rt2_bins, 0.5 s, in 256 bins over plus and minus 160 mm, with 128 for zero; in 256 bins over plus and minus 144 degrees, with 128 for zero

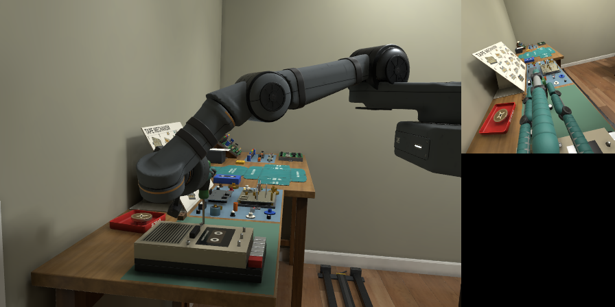R 601 -69 196, -3 -100 -8, -86 -2 51, 40. Base. Camera 399 845 350, 14 -98 -13, -99 -15 3

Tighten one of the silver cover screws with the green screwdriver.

0 128 128 125 128 128 128 227 128 128 128
